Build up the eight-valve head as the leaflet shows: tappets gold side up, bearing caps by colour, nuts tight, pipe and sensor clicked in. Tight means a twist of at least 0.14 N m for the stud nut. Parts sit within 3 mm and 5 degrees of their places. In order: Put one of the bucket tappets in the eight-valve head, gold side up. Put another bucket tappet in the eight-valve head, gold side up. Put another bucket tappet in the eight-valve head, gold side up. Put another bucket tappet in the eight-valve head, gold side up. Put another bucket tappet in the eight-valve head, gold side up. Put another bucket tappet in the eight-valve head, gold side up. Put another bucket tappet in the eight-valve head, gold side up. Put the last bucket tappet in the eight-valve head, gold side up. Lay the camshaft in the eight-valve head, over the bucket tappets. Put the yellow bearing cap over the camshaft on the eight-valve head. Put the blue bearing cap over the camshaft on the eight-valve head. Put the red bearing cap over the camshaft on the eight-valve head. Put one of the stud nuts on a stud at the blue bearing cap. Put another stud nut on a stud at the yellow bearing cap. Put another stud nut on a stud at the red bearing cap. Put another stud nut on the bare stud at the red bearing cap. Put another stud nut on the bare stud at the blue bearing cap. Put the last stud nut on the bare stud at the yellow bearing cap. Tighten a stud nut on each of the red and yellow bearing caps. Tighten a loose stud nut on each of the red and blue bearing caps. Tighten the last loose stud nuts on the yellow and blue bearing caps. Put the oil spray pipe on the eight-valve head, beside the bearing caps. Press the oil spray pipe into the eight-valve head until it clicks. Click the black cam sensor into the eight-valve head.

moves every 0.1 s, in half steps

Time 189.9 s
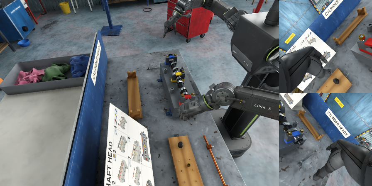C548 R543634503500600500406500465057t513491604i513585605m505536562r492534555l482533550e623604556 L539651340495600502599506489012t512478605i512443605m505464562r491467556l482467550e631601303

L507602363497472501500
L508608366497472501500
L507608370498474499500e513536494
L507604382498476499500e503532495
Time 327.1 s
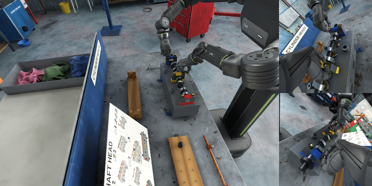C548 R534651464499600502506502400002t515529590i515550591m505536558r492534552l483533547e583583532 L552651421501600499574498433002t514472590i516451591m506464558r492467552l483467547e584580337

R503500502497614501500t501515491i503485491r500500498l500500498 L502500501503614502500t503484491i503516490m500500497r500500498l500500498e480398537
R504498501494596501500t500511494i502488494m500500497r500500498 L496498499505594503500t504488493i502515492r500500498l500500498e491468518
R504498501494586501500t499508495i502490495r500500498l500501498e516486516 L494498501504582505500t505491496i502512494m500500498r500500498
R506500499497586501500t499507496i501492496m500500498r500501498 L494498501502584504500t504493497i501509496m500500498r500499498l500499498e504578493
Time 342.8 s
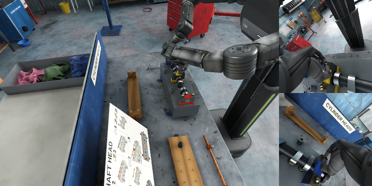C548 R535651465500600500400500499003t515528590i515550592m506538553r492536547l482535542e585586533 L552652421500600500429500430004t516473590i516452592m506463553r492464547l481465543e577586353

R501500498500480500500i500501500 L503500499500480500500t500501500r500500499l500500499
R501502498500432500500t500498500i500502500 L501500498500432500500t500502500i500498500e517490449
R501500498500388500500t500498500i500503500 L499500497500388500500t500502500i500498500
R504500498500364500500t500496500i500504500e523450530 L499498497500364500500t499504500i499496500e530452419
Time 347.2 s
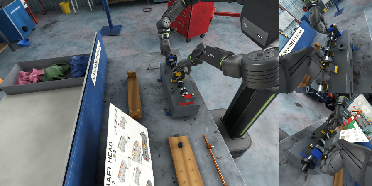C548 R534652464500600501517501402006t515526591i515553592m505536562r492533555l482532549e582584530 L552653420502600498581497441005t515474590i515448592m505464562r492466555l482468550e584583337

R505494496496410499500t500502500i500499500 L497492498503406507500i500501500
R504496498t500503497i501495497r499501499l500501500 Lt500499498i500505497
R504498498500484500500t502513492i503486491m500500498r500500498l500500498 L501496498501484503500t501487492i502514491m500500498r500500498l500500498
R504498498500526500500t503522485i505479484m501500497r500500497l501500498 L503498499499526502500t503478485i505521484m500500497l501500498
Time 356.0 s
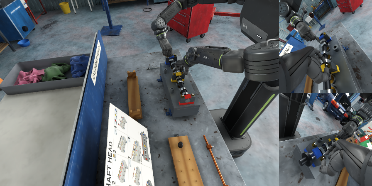C548 R535650464500600499546500411010t514524590i514555591m506537562r492533555l482533549e578584525 L551651420501600498541498409008t512476590i515446591m505463557r492467551l482467546e584575336

R501498498500498500500 Lt502501500m500501504r500499503l500500501
Ll500500501
Li500499501m500500502r500500502l500500501
L501500498l500500501
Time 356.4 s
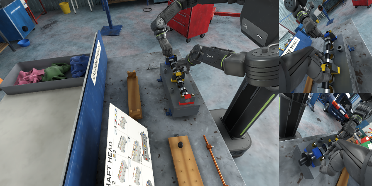C548 R535650464500600499548499412010t514524590i514555591m506537562r492533555l482533549e578585525 L551650421500600500558500418010t514477590i515445591m505464561r492466554l482467548e585578335

Lt501500500m500500501l500500501
Ll500500502
hold
R503498499 L504498498
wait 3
R503508499500508500500 L503510499500514500500
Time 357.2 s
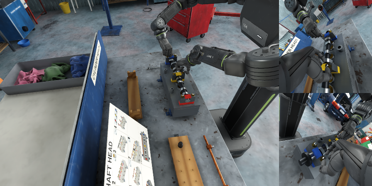C548 R535650464500600499548499412010t514524590i514555591m506537562r492533555l482533549e578585525 L551650421500600500558500418010t514477590i515444592m505464562r492467555l482467550e585578335

R503516499500514500500t500502500i500498500 L503518499500526500500t500498501i500503500
R503516499500514500500t500504500i500496500 L502516501500524500500t500495500i500505500
L502508501i500505500
Rt500503500i500496500 L503502499500506500500t500497500i501505500
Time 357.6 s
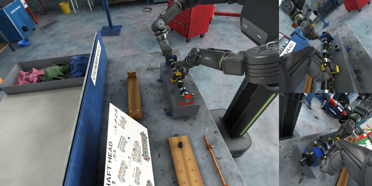C548 R535652464500600499543499410006t514526590i515553591m506537562r492533555l482533549e579586526 L551652421500600500549500413006t514475591i515447592m505464562r492467555l482467550e584576336

Rt500497500i500496500 Lt500502500i501505500
Rt500497500i500496500 Lt500503500i501505500
Rt501504498i501496498 Lt501496498i501505497
Rt502515493i503488492m500500498r500501498l500500499 Lt502484492i503515489m500500498r500499498l500500498
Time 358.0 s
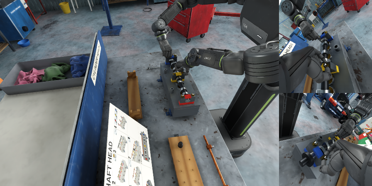C548 R535652464500600499542499409006t514524590i515550592m506537562r492533555l482533549e579586526 L551652421500600500547500412006t514476591i516451593m505464562r492467555l482467550e584576336

Rt503521489i504482487m500500497r500500497l500500498 Lt503475485i505522481m500500497r500500497l501500498
Rt502515493i503486491l501500498 L504498498t504475483i506523479
Rt502517492i503484490m500500497r500500498l501500498 Lt503476485i506523481m500500497r500500498l501500498
Rt503517491i503484490r500500498l501501498 Lt503475482i507525478r500500498
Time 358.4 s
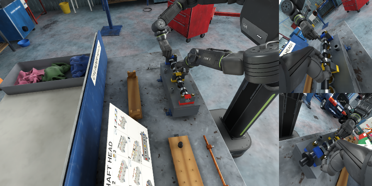C548 R535652464500600499542499409003t514527590i516549591m506537559r492534552l483533547e579586526 L551653421500600500547500412002t516472590i515451592m506464559r492466552l483467548e584576336

R503498499500504500500t503517490i503484489m500500497r500500498l500500498 L504498501500504500500m500500497r500500498l500500498
R503500499500524500500t504518490i503483489r500500498l500500498 L504500501500522500500r499500498l500500498
R503500499500548500500m500500497r500500498l500500498 L504500501500544500500i507526477m500500497r499500498
R502500501500566500500t504519489i504483488r499501498 L503500502499560502500
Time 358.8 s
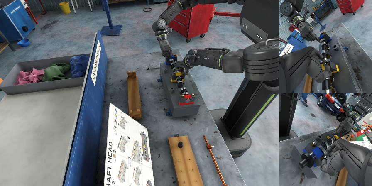C548 R535652464500600500532500405003t514527590i516549592m506537556r492534550l482533545e580585528 L551653420500600500538500408002t517471590i515450592m506464556r492466550l482467545e583573338

R502500501500572500500t504522486i504481485m500500498l500501498e529482539 L503500502499564502500t502476482m500500498r500499498l500499498
R502500501500562500500t504524484i505479483m500501498 L505500503502556501500
R503500499500546500500t505525481i506477480r500501499 L505498503503546499500
R503500499500536500500l500501499 L505498503503536499500t500476482m500499499r500499499l500499499
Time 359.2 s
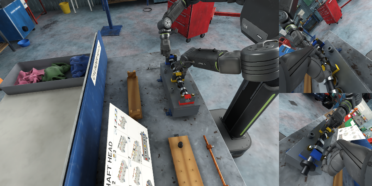C548 R535652464500600500501500400003t512528590i516549592m506538553r491534548l482534543e584583533 L551653421500600500510500401001t517471590i515451592m506464554r492466548l482466544e583577338

R502500501500530500500r500501499 L506500502500532500500
R502500501499530502500t507525481r500501499 L506500502500530500500
R502500501499528502500 L506500502500528500500
R502500501500528500500 L506500502500528500500e494516516
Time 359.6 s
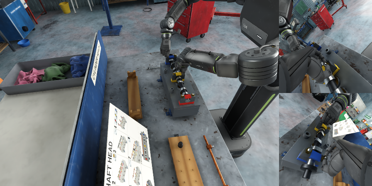C548 R535652464499600500481499402003t512528590i516549592m506538553r492536547l482535542e586581536 L551653421500600500491500400002t517471590i515451592m506463553r492465547l482465543e583581339

R502500501500528500500 L504500501500528500500
R502500501500528500500 L504500501500528500500
R502500501500528500500 L504500501500528500500
R502500501500528500500 L504500501500528500500
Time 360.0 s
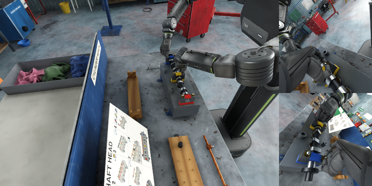C548 R535652464500600499467499406002t512528590i516549592m506538553r492536547l482535542e587579537 L551653421500600500476500403002t517471590i515451593m506463553r492465547l482465543e582583341

R502500501500528500500 L506500502500530500500
R502500501500528500500 L506500502500530500500
R502500501500528500500 L506500502500530500500
R502500501500530500500 L506500502500528500500
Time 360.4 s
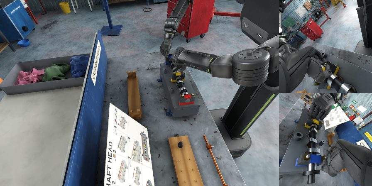C548 R535652464499600499453499412003t511528590i516549592m506538553r492536547l482535542e588577537 L551653421500600500461500408002t517471590i515451592m506463553r492465547l482465543e581585344

R502500501500530500500 L506500502500528500500
R502500501500530500500t509525481i505477481 L506500502500530500500
R502500501500528500500 L506500502500530500500e487500527
R502500501500530500500e500506500 L506500502500530500500t498476482i506526476r500499500
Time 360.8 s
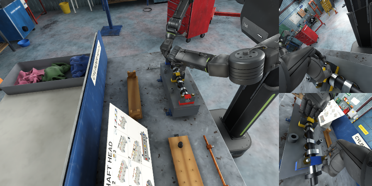C548 R535652464499600499440499420003t510528590i516549592m506538553r492536547l482535542e588577538 L551652421500600501447500415002t518472590i515451593m506463553r492465547l482465543e580586347

R502500501502530501500 L504500501498530499500
R501500503502530501500 L504500501498530499500
R501500503500528500500 L504500501500528500500
R501500503500522500500t511526480 L504500501500520500500
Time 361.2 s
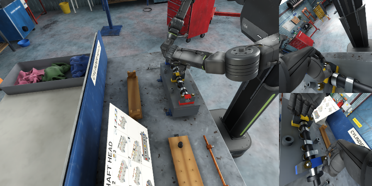C548 R535652464499600500428499431003t509528590i516549592m506538553r492536547l482535542e589578538 L552652421500600500435500424002t519472591i515450593m506463553r492464547l482465543e578586351

L504500501500512500500
hold
hold
hold
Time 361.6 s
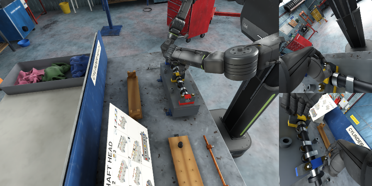C548 R535652464499600499425499434002t509528590i516549592m506538553r492536547l482535542e589579539 L552652421500600500431500427002t518472591i515451593m506463553r492464547l482465543e578586352

Rt513526479i505477481
R501500503501498498500t508515491i502487491 L502500501500498500500t498486492i503516490
R501500503501492498500t499500500i500499500 L502500501500490500500t501500500i500501500
R501500503502490501500t500499500i500501500 L502500501500486500500t500501500i500499500
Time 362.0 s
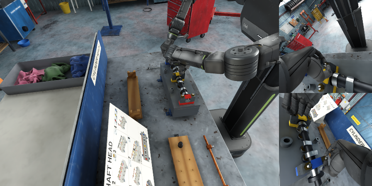C548 R535652464500600500426500432003t508528590i516549592m506538553r492536547l482535542e589579538 L552652421500600500433500425003t519472591i515451593m506463553r492464547l482465543e578586351

Rt500498500i500502500 Lt500502500i499498500
Rt500497500i500502500 L500496500500478500500t500502500i500497500
Rt500497500i500503500 L501490498500452500500t500503500i500497500
Rt502495500i499507500m500499503r500500502l500499503 L502486497500426500500t498506499i500494499m500501503r500500501l500501503e519478446
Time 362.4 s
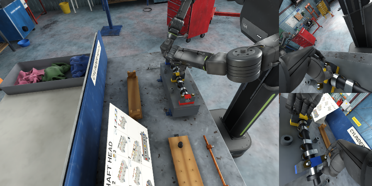C548 R534652465499600500428499431008t508525590i516553592m506538553r492536547l482535542e589578538 L551652421500600500447500415008t519476591i515447593m506463553r492464547l482465543e579586348

Rt504496500m500500505r500499503 L502488497502410501500t496504499i499496499m500500505r500502505e523468441
Rt505498500i499503499m500500505r500498506l501498505 L502492497502420501500t496501500m500500506r500501504l500501505
Rm500500505l500499502 L504496498503448499500m500500505
Rt502501500m500499504r500500503l500500501 L503498499503474499500m500500504r500500502
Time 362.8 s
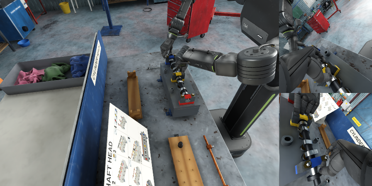C548 R535652464499600500428499431013t513522590i515557591m506537558r492534552l482533547e589578538 L552651421500600500482500402012t515478591i514444592m506463559r492465551l482466548e582581340

Rm500499504r500500502l500500501 Lm500500503l500500501
Rr500500502 Lr500500502l500500501
L503498499
Rl500500501 Lr500500502l501500501
Rr500500501l500500501 Lr500501502l501501501
Rl500500501 L503506499500492500500
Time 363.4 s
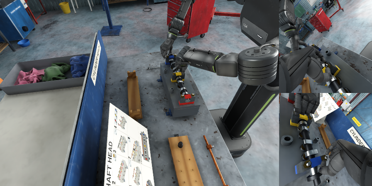C548 R534652464499600500428499431011t514523590i515557591m506536562r492534555l482533548e589578538 L551651421500600501487501401011t514478591i514444592m506463562r492466555l482467550e582580340

Rl500500501 L503512499500486500500t500497500i500503500
Lt500495500i501505500
Rl501500501 L502506497500492500500i501505500
Li501505500
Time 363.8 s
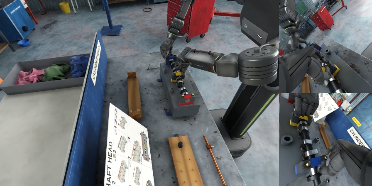C548 R534652464499600500428499431011t514523590i515557591m506536562r492534556l482533549e589578538 L551652421500600500493500400006t514474591i515448592m506463562r492466555l482467550e583580339

L503500499t500503500i500505500
Li500505500
Lt501496498i501505497
Lt502484492i503514490m500500498r500500498l500500498
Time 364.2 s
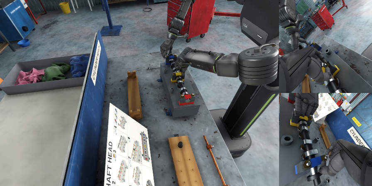C548 R534652465499600500428499431011t514523590i515557591m506536562r492534556l482533550e589578538 L551652421500600500493500400005t514476591i515452592m506463562r492466555l482467550e583580339

Lt503475485i505521482m500500497
Lt504475483i506522480r500500497l501500498
Lt504473482i506524479m500500497l501500498
Li506525478r500500498
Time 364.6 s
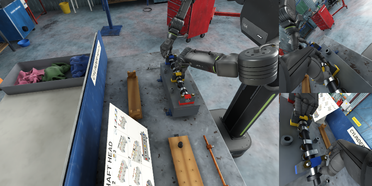C548 R534652465499600500428499431011t514523590i515557591m506536562r492534556l482533550e589578538 L551652421500600501493501400003t515473590i515451592m506463559r492466552l483467547e583580339

Lt504474481m500500497r500500498l500500498
L501500498500508500500r500500498l500500498
L503500499499516502500
L503500499499524502500m500500498r500500498l500499498
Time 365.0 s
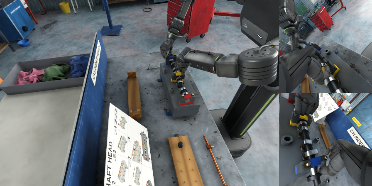C548 R534652464499600500428499431011t514523590i515557591m506536562r492534556l482533550e589578538 L551652421500600501489501401002t515472591i515451592m506463556r492467550l482467545e583581339

L503500499500526500500
L503500499500528500500
L503500499500528500500m500499498r499499499l500499499
L504500501500528500500
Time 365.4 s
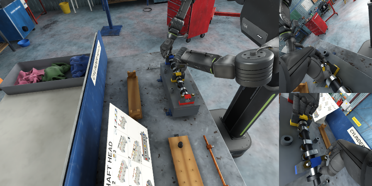C548 R534652464499600500428499431011t514523590i515557591m506536562r492534556l482533550e589578538 L551652421500600501474501403002t517472591i515451592m506463554r492466549l482466544e582584341

L504500501500528500500e491506521
L506500499500528500500
L506500499499528502500r500499499l500499499
L506500499499528502500
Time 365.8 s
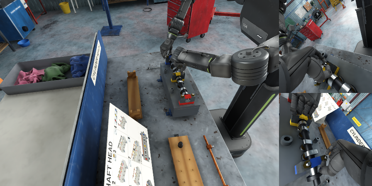C548 R534652464499600500428499431011t514523590i515557591m506536562r492534556l482533550e589578538 L551652421500600500460501408002t518472590i515451592m506462553r491466548l482465543e581585344

L506500499500528500500
L506500499500528500500
L506500499500528500500
L506500499500528500500
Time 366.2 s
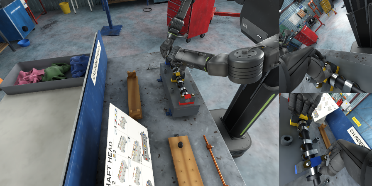C548 R534652465499600500428499431011t514523590i515557591m506536562r492534556l482533550e589578538 L551652421500600500448500415003t519472591i515451592m506462553r491465547l482465543e579586347

L507500497500528500500
hold
L507500497500512500500t498475481i507526476r500499500
hold
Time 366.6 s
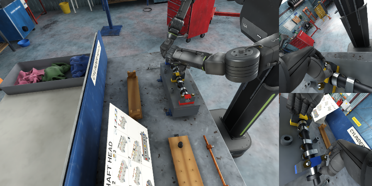C548 R534652465499600500428499431011t514523590i515557591m506536562r492534556l482533550e589578538 L551652421500600501437501422003t520472591i515451593m506462553r491465547l482465543e579587350

hold
hold
L504498498500500500500
hold
Lt497475481
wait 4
Lt496475481i507526475
Lt497476482i506525477
R504494498500498500500 L504500498500498500500t497487493i503515491
